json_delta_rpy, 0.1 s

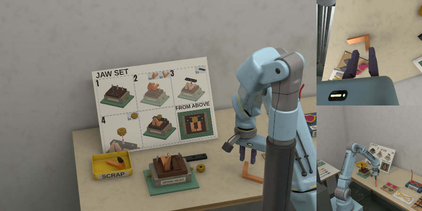R 508 33 897, -1 1 -100, 68 73 0, 25. Base. Camera -777 531 1877, 85 -15 -50, -20 -98 -4

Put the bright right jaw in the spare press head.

{"arm": {"position": {"x": -0.1, "y": -0.4, "z": -0.7}}}
